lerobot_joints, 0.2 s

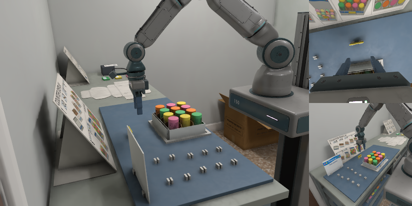R joints 27 42 17 96 -16 44 4, 584 -142 125, 0 0 -100, -12 -99 0, 62. Torso joints 616. Camera 827 777 467, -31 -90 -32, -94 34 -5
{"j1.pos": 27.4, "j2.pos": 41.9, "j3.pos": 17.1, "j4.pos": 96.5, "j5.pos": -16.3, "j6.pos": 44.1, "j7.pos": 4.5, "grip.pos": 56, "t1.pos": 615.6}

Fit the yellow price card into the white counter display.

{"j1.pos": 25.7, "j2.pos": 46.5, "j3.pos": 17.6, "j4.pos": 90.4, "j5.pos": -17.8, "j6.pos": 45.9, "j7.pos": 1.3, "grip.pos": 56, "t1.pos": 615.6}
